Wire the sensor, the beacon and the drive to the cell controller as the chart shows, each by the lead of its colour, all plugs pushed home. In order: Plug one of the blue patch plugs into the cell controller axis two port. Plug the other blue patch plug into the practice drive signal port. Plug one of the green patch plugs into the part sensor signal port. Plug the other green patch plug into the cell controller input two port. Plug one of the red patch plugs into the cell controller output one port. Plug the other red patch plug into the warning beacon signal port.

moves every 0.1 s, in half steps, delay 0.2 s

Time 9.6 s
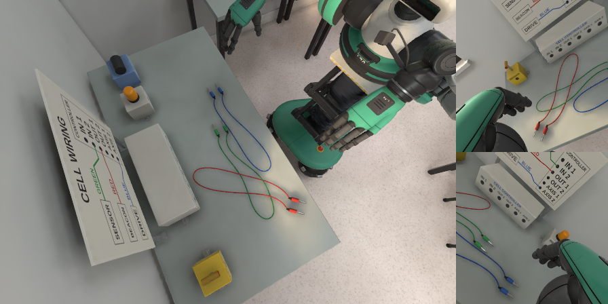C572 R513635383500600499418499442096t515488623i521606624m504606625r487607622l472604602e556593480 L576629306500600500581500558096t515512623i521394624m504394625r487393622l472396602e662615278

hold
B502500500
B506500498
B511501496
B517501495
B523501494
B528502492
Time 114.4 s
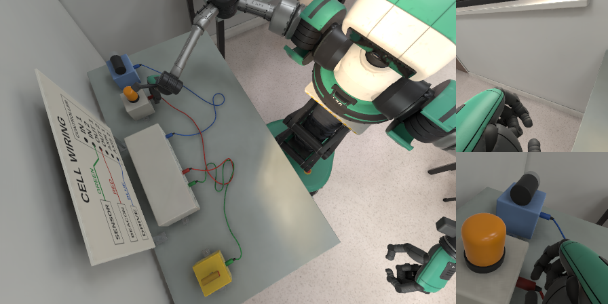C572 R426692371467593486460500592009t516530606i518563608m506545564r490543557l478541552e498628421 L601651224463593508521500598008t517469606i518437608m507457574r490460566l478461560e700636270

R553426528t500492502i498508501m500500505l500500503
R554426530m500500504r500500504l500500503
R554428530l500500502
R553432528r500500502l500500502
R544446523
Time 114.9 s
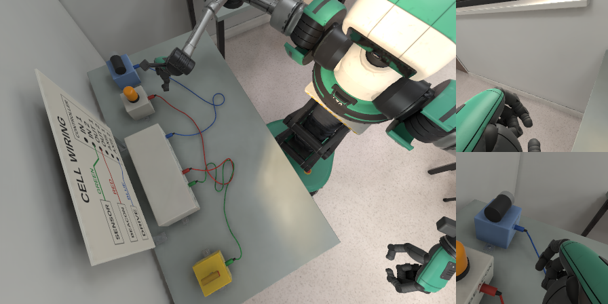C572 R438675377467593485460501592032t516514608i516579609m506543573r490540565l478540557e505629434 L601651224463592508521500598008t517469606i518437608m507457574r490460566l478461560e700636270

R530464517l501500501
R515482508l501499501
hold
hold
hold
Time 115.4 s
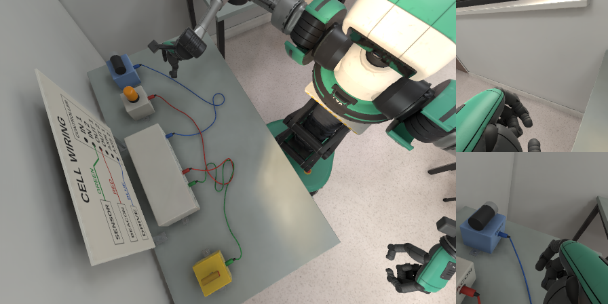C572 R447665382467593485460501592032t516514608i516579609m506543574r490540566l479539559e509632441 L601651224463593508521500598008t517469606i518437608m507457574r490460566l478461560e700636270

hold
hold
hold
hold
hold
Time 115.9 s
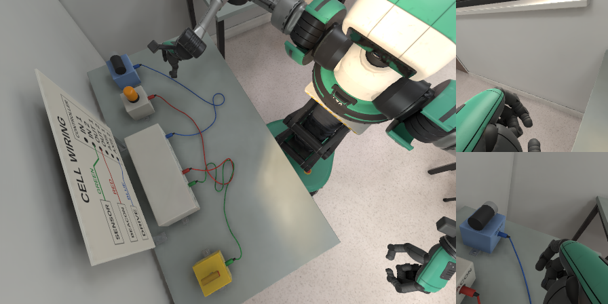C572 R447665382467593485460501592032t516514608i516579609m506543574r490540566l479539559e509632441 L601651224463593508521500598008t517469606i518437608m507457574r490460566l478461560e700636270

hold
hold
hold
hold
hold
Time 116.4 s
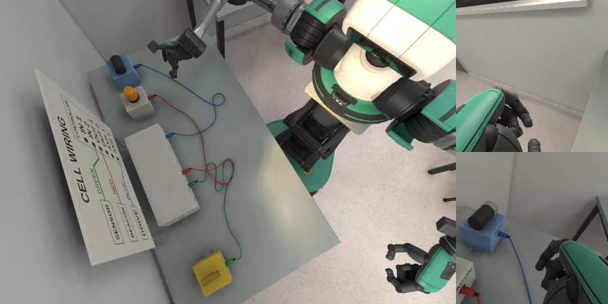C572 R447665382467593485460501592032t516514608i516579609m506543574r490540566l479539559e509632441 L601651224463593508521500598008t517469606i518437608m507457574r490460566l478461560e700636270

done
